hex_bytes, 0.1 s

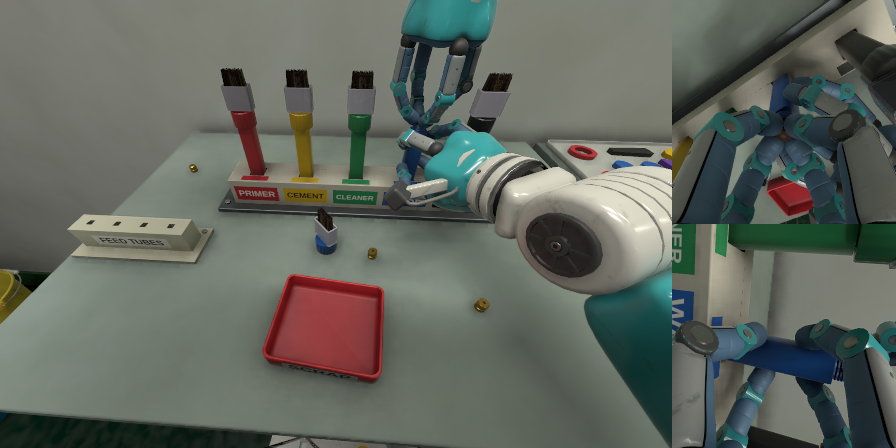R 109 174 303, -29 28 92, 60 -69 40, 32, tips 0 -24 122, 19 0 123, 0 21 122, -18 0 123. L 107 125 308, -1 100 1, 99 1 13, 6, tips 0 10 121, 10 0 122, 0 -10 122, -10 0 122. Base. Head 12 46. Camera 269, 0 72 69, 100 0 0

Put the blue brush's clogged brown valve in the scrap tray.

800800800800800800DD88008008008007F38008008008008008008008027FE7F680080BA0CFFF8007F47FA7F38007F38008137F380D8007F3800800800800800
